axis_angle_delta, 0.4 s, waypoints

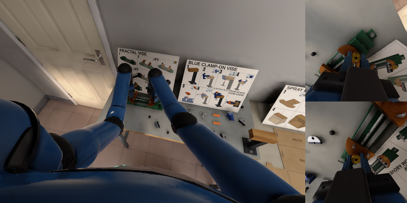R 585 114 979, 0 0 -100, 73 69 0, 27. L 585 284 981, 0 0 -100, 80 60 0, 27. Base. Camera 98 16 1716, 53 12 -84, 22 -97 0

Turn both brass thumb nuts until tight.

right position: 0.0 0.0 0.1; rotation: 0.00 0.00 -1.00 47.4; gripper: 0.0
left position: -0.1 0.0 0.0; rotation: 0.00 0.00 -1.00 41.8; gripper: 0.0
base: 0.0 0.0 0.0
